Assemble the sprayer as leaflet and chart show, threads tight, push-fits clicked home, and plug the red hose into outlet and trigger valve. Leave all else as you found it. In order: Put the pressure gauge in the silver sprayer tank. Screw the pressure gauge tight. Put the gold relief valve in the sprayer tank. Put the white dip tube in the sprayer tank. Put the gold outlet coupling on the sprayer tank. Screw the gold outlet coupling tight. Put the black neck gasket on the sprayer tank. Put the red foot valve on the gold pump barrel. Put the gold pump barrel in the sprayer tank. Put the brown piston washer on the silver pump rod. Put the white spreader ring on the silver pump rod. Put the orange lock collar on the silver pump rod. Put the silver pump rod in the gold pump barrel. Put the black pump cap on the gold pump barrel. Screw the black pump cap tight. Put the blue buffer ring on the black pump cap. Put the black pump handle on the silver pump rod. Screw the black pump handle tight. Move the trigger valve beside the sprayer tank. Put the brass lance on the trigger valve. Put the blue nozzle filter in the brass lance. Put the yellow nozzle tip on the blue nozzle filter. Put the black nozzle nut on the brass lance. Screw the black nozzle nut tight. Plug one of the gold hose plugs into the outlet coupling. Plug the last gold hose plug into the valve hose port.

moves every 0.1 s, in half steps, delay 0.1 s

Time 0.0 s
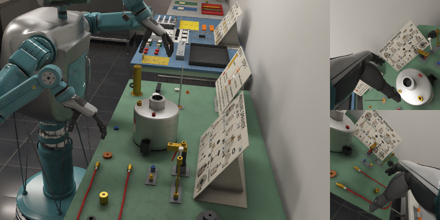C529 R443661495500600500599500483096t515488623i521606624m504606625e359648485 L497616579500600500401500517096t515512623i521394624m504394625e480602648

hold
R499492499500492500500t500506501i500494501m500494500
R494482497500478500500t500511501i500489501m500488500
R490484493500464500500t500511501i500488501m500488500
R486498492500454500500t500512500i500488500m500488500
R484510491500448500500t500512500i500489500m500488500
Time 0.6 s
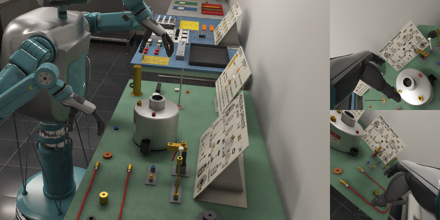C529 R442658494500600500600500503080t515499624i521593626m504594625e359649485 L497616579500600500401500517096t515512623i521394624m504394625e480602648

R484514491500446500500t500512500i500489500m500488500
R490508493500460500500t500512500i500489500m500488500
R496504496500482500500t500506500i500494500m500493500
Rt500508499i500495499m500497499
Rt500499500i500498500m500498500
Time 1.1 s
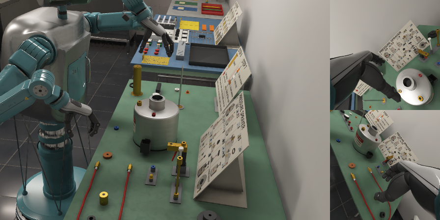C529 R439660493500600500594500535049t515515624i521578626m504578625e358650486 L497616579500600500401500517096t515512623i521394624m504394625e480602648

Rt500503500i500497500m500496500
Rt500506500i500496500m500498500
Rt500500501i500499500
Rt500503500i500498500m500499500
Rt500499500i500501500 B500495500
B501484500
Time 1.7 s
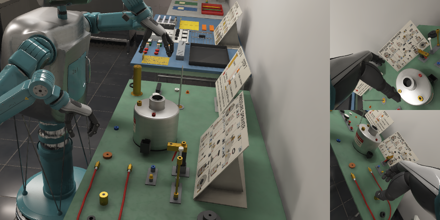C529 R439660493500600500594500535042t515518625i521574625m504576625e358650486 L497616579500600500401500517096t515512623i521394624m504394625e480602648

R500500497 B503469500
B504455500
Ri500499500 B504447499
B503446499
B503450500
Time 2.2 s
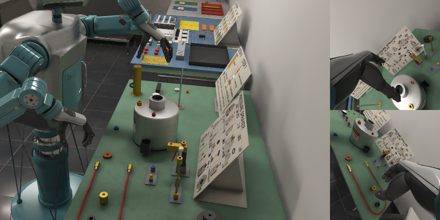C529 R437660474500600500594500535041t515519624i521575625m504575625e356650467 L495616561500600500401500517096t515512623i521394624m504394625e478602629

R500500503 B503458500
Rt500501500 B503470500
B501486500
hold
hold
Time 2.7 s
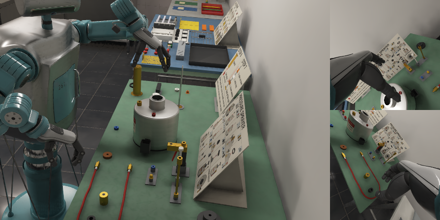C529 R435661453500600500594500535040t515519624i521574625m504574625e354650447 L493616539500600500401500517096t515512623i521394624m504394625e476602609

hold
hold
hold
hold
hold
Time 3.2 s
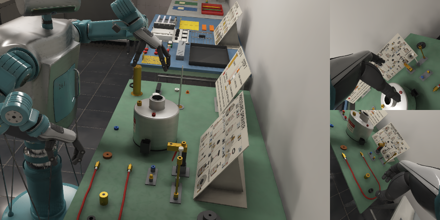C529 R435660454500600500594500534040t515519624i521574625m504574625e354650448 L493616541500600500401500517096t515512623i521394624m504394625e476602610

hold
hold
hold
Li501500500m501500500
Li502500500m502500500
Li502500500
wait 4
L503522538500502500500t500497501i501507501m500504500e510500551
